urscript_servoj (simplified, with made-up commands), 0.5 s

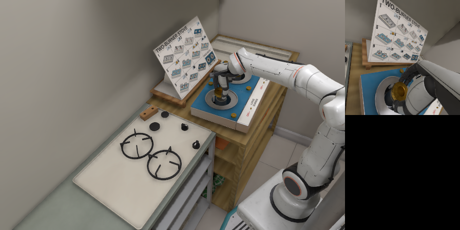R joints 8 -7 114 -29 43 17, 590 -97 136, 2 -1 -100, 90 -43 2, 58, tips 22 26 177, 33 105 178, 9 105 178, -14 61 79, -31 60 72. Torso joints 353. Base. Camera -77 595 942, 60 -36 -71, -58 -81 -8
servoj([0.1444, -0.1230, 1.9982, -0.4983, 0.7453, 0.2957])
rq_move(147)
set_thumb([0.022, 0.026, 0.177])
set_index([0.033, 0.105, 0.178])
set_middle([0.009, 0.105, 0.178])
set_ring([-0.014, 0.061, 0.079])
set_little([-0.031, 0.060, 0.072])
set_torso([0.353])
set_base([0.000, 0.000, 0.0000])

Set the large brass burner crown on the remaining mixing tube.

servoj([0.1568, -0.1203, 2.0041, -0.5027, 0.7307, 0.2968])
rq_move(175)
set_thumb([0.022, 0.042, 0.174])
set_index([0.032, 0.098, 0.177])
set_middle([0.009, 0.097, 0.177])
set_ring([-0.014, 0.062, 0.079])
set_little([-0.031, 0.059, 0.072])
set_base([0.000, 0.000, -0.0001])
